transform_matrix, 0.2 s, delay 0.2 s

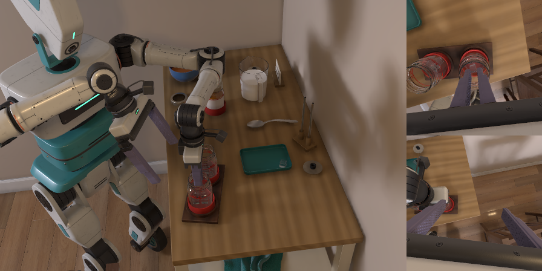R 518 -51 372, 38 18 -90, 43 -90 0, 128. L 482 96 136, 0 0 -100, 58 -81 0, 15. Base. Camera 1151 -548 1163, -52 53 -67, 76 64 -8
right matrix: 0.819 0.425 0.385 0.518 0.384 -0.905 0.182 -0.051 0.426 -0.002 -0.905 0.372; gripper: 0.128
left matrix: 0.814 0.581 0.003 0.482 0.581 -0.814 0.000 0.096 0.002 0.002 -1.000 0.136; gripper: 0.015
base: 0.000 0.000 0.000

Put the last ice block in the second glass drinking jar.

left matrix: 0.814 0.581 0.002 0.482 0.581 -0.814 0.000 0.096 0.002 0.001 -1.000 0.172
